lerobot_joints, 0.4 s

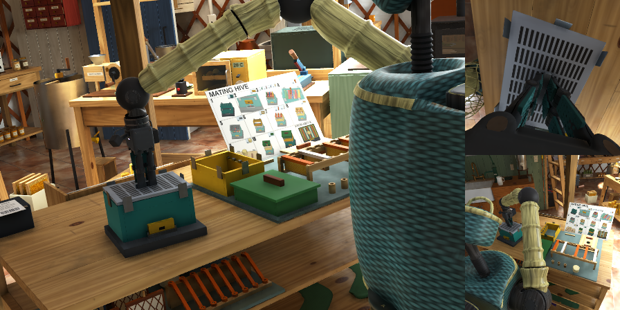R joints 132 -18 49 75 -29 -63 162, 683 338 156, 1 0 -100, 98 -20 1, 12. Torso joints 597. Base. Camera -737 1053 654, 78 -56 -28, -60 -79 -10
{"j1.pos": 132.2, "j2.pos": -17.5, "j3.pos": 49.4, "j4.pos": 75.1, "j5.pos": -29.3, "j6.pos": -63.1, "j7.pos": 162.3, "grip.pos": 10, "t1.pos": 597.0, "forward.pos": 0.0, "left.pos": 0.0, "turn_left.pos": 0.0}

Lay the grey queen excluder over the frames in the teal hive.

{"j1.pos": 131.9, "j2.pos": -17.6, "j3.pos": 49.3, "j4.pos": 74.9, "j5.pos": -29.3, "j6.pos": -63.3, "j7.pos": 162.3, "grip.pos": 21, "t1.pos": 597.4, "forward.pos": 0.0, "left.pos": 0.1, "turn_left.pos": 0.0}
